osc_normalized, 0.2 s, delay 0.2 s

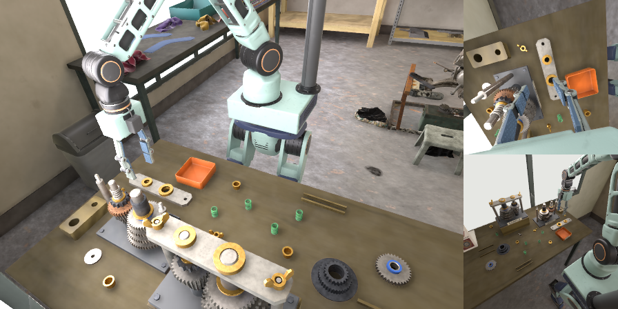R 494 -157 142, 0 0 -100, -100 -1 0, 62. Base. Camera 855 392 649, -64 -42 -64, -50 87 -7

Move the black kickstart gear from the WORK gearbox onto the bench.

[0.202, 0.048, 0.158, 0.000, 0.000, 0.000, 0.10, 0.000, 0.000, 0.000]
